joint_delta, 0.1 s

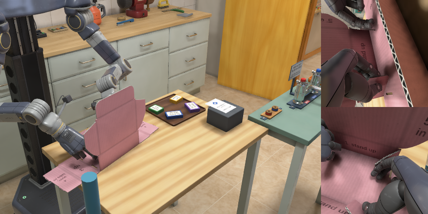R joints 61 33 -70 93 50 -66 23, 509 -159 29, -11 50 -86, 99 3 -11, 56, tips 14 12 124, 23 83 126, 6 84 125, -10 40 66, -21 39 60. L joints 22 39 -75 87 11 -49 -21, 565 -15 29, 62 22 -75, -35 94 -1, 0, tips 14 -36 124, 24 -49 125, 6 -46 123, -10 -43 56, -22 -42 51. Torso joints 558. Base. Camera 1305 -756 741, -53 70 -48, 79 61 1

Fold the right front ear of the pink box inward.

R513498508495510521466501t502500500i501499500m500500500r500500500l501499499 L498499495478517511494501t507457475i492522488m498517489r500500500l500500500 B500500500
